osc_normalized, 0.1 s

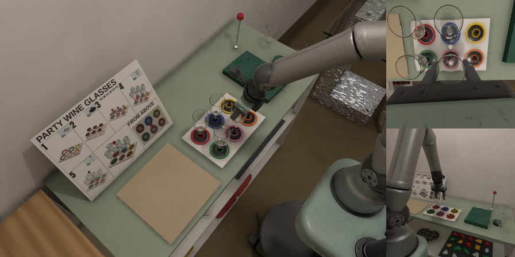R 488 31 162, 27 1 -96, 7 -100 1, 53. Camera 232 568 976, 35 -40 -85, -76 -65 -1

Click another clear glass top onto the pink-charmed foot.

[0.001, 0.004, -0.001, 0.000, 0.000, 0.000, 0.31]
